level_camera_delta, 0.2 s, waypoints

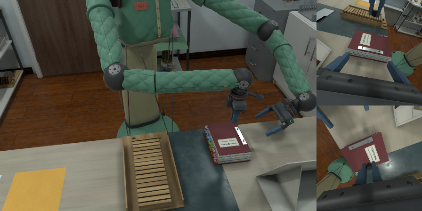R 307 818 933, -1 100 0, -2 0 -100, 15. L 454 885 964, -84 54 -10, -12 0 99, 110. Base. Camera 1012, -2 62 79, 100 3 0

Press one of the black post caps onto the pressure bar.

R554564490500476499485 L500500500 B499500500
